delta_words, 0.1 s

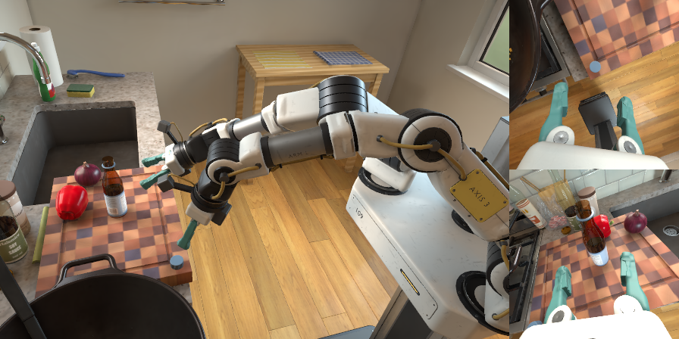R -214 546 682, -87 47 -17, -19 0 98, 72. L -75 538 502, -30 95 7, 34 3 94, 72. Camera 715, 5 60 80, 100 -9 0

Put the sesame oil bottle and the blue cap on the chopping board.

done
